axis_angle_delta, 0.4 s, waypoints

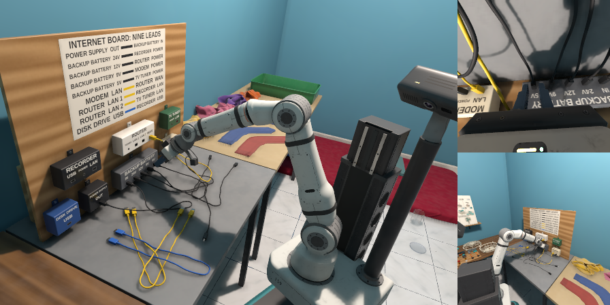R 314 -603 827, 28 -58 -77, 90 44 0, 21. Base. Camera 833 341 1457, -61 -64 -47, -76 64 10

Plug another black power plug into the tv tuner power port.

position: -3.7 7.3 2.4; rotation: -0.12 -0.02 -0.99 1.0
base: 0.0 0.0 0.0
